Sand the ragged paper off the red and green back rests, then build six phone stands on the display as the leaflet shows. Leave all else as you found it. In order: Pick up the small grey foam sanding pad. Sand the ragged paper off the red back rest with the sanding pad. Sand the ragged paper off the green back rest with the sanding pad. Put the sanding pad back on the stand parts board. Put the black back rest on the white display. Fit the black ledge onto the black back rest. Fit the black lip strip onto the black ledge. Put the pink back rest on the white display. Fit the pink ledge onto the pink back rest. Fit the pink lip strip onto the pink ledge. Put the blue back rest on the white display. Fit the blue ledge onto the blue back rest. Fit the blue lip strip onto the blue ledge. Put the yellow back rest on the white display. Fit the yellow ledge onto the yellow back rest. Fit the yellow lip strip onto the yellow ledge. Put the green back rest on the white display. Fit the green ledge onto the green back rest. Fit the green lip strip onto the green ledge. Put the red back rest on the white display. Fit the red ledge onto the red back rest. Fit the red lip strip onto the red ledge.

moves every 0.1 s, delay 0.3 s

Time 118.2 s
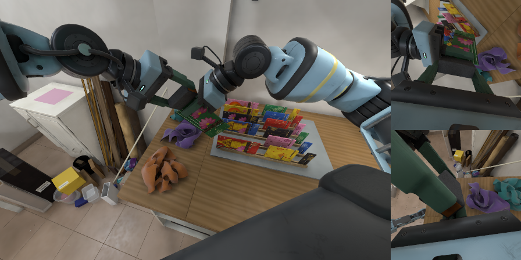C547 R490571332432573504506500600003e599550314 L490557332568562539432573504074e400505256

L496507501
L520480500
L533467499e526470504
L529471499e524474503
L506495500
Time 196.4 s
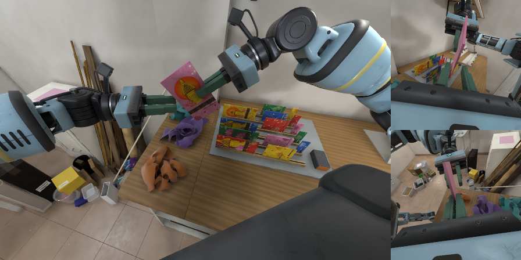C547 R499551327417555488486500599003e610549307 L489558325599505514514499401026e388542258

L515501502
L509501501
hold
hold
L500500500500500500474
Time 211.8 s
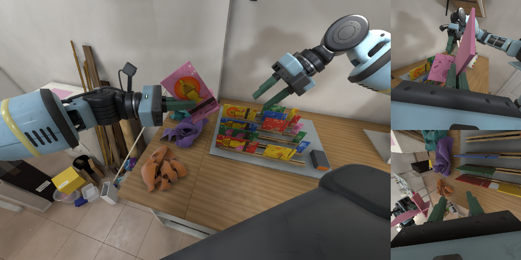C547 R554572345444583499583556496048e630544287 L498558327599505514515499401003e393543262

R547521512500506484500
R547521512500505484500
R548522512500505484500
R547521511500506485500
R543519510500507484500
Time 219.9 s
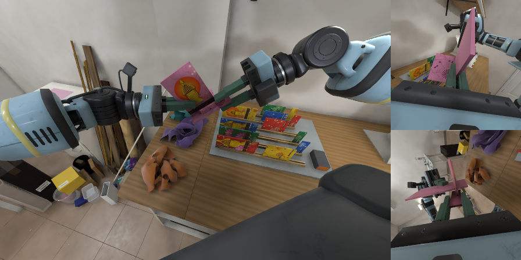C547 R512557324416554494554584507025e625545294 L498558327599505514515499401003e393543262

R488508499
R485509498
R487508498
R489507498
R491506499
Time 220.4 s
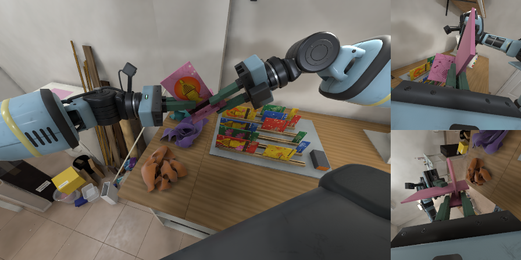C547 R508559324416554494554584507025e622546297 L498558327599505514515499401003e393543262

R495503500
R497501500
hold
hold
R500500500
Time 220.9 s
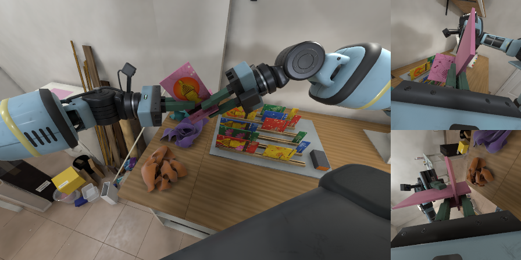C547 R505561323416554494553584507025e620547299 L498559327599506514514500401003e392543262

R502499500
R503498501
R503497501
R503498501
hold
R501499501
hold
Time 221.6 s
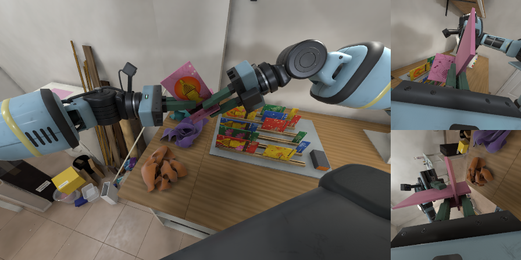C547 R506561323416554493554584508025e621547298 L499558327599505514514499401003e393543262

R501499501500501500523
Re501497499
hold
hold
hold
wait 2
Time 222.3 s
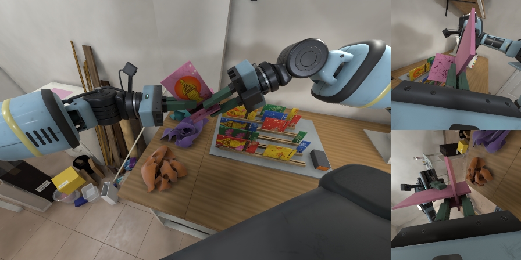C547 R506561323416554493554584507025e621546298 L499558327599505514514499401003e393543262

hold
R501499500
R509494500
R518488501
R525482502500499500500
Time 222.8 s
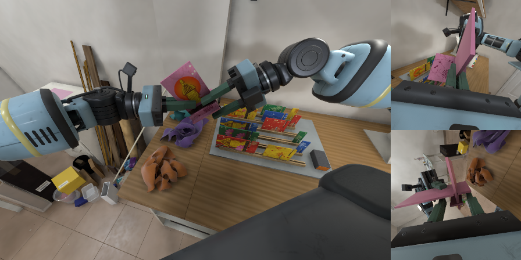C547 R506560323416554494554584507048e621546298 L498558327599505514515499401003e393543262

R528478502
R520479500
R510483499500499499500 L500499501499499500500
R503491500 L498493507497497502500
R500497500 L497485513495495503500e503476501
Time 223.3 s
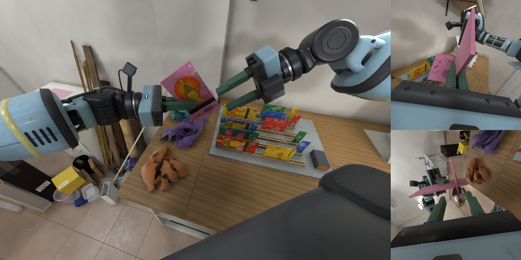C547 R518552324416554493554584507048e627543291 L498558327599505514515499401003e392543262

L497480518492494504500e507468502
L496480521491493505500e510465502
L496484518492493505500
L497490515493493504500
L497493517492493504500
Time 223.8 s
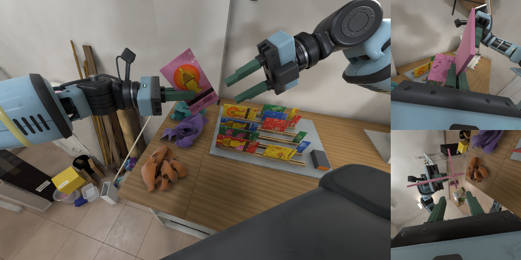C547 R519548324417555493554584508048e627543291 L497552333597512521522491403003e395530263

L496497519490492505500
L497499515492493505500
L498500510495495503500
L499501506497498502500
L499501502499499501500
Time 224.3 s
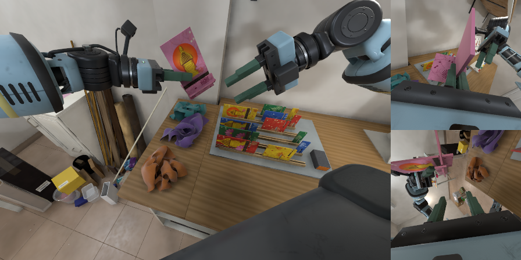C547 R519548324417555493554584508048e627543291 L495547343592525531537478410003e402518263

L500500500
hold
B499499499
B495496492
B488491479
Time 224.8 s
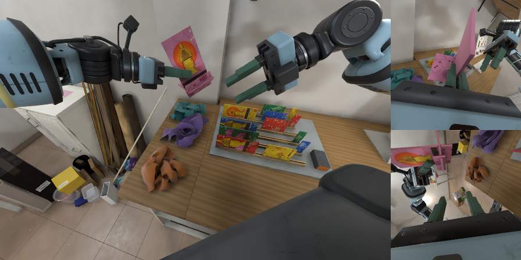C547 R519548324417555493554584508048e627543291 L495548345590529533541476412003e403516263

B480485464
B472479451
B466475441
B462472434
B459471430
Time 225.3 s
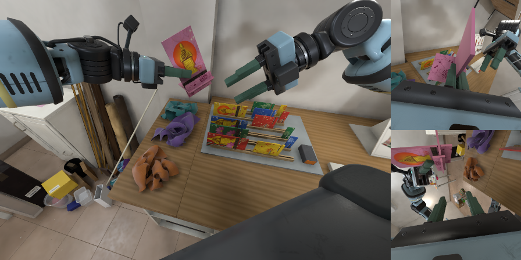C547 R519548324417555493555583508048e632543287 L495548345590529533540475412003e407516264

B459471430
B461473433
B465475440
B471479449
B478484461
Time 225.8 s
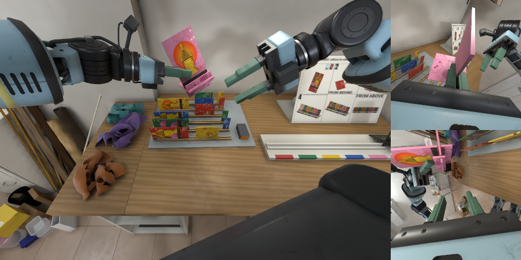C547 R519548324417555493554584508048e631543287 L495548345590529533540476412003e406516264

B486490474
B495495488
B502496493
B507493486
B512486473
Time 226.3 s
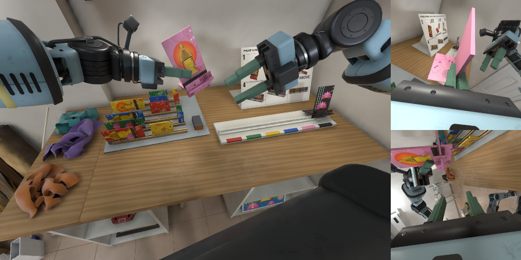C547 R519548324416554493554584508048e627543292 L494548345590529534541476412003e402516264

B515479461
B519474452
B522470444
B524466438
B525464434
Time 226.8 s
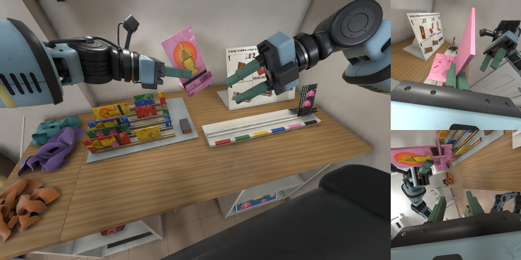C547 R519548324417555493554584508048e630543291 L495548345590529533540476412003e405516267

B525464432
B525465433
B524466437
B522469442
B520473448
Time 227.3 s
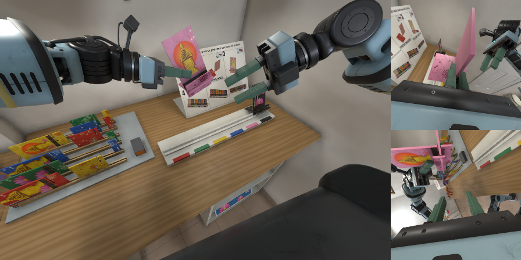C547 R519548324417555493554584508048e631543290 L495548345590529533540476412003e406516268

B517477457
B513483467
B508489479
B504495490
hold
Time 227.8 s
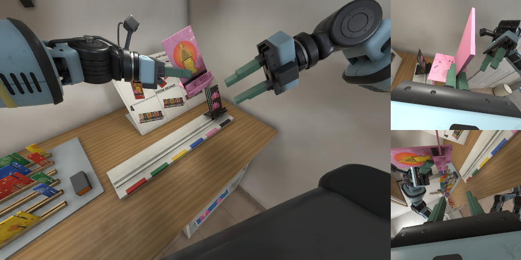C547 R519548324417555493554584508048e628543290 L495548345590529533541476412003e404516265

hold
hold
hold
hold
hold
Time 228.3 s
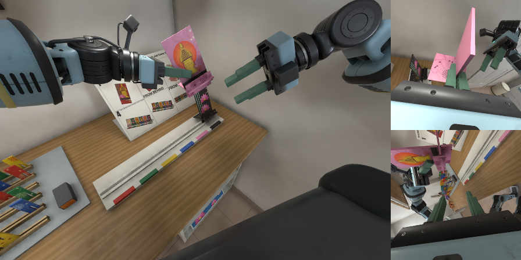C547 R519548324417555493554584508048e627543291 L495548345590529533541476412003e403516263

hold
L496509505496497502500
L492519511493494504500
L491526515491493505500
L491532517490492505500
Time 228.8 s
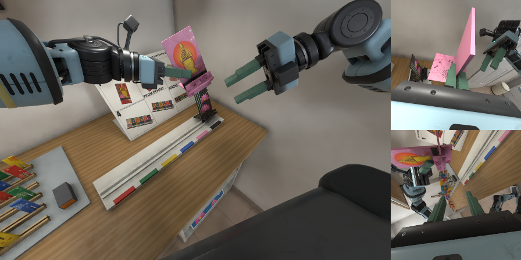C547 R519548324417555493554584508048e627543291 L494548345589529534541475412003e404516263

L493535517490492505500
L494536516491493505500
L495535514492494505500
L496534512493494504500e517506509
L496536511495495504500e515511509
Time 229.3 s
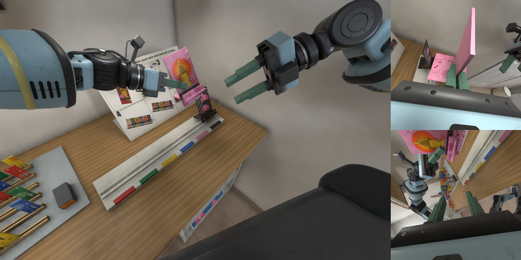C547 R519548324417555493554584508048e627543291 L490565353581544539555465425003e411517268

L497539510496496503500
L499538506497497502500
L500531502
L500531500
L500530500
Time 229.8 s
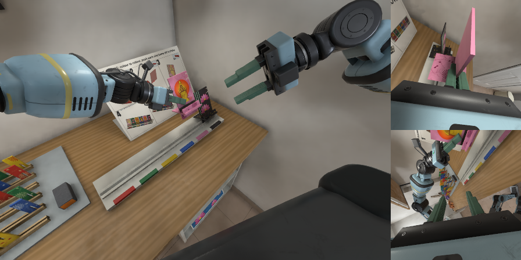C547 R519548324417555493554584508048e627543291 L488585359574554540564461434003e418525273

L500528500
L500523500
L500513500
hold
hold
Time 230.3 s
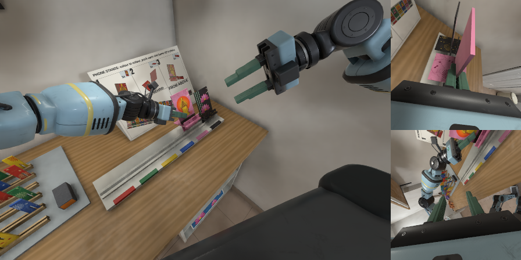C547 R519548324417555493554584508048e627543291 L488602360574554541565461435003e418538275

hold
L505503508499500499500
L510505516
L511506516
L508506512
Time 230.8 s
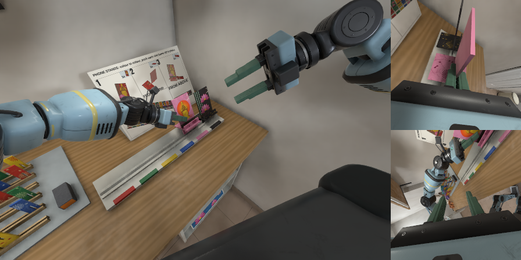C547 R519548324417555493554584508048e627543291 L489604361574554540565460435003e420540276

L503507507
L500507503
L500507500
L501505499
L501503499
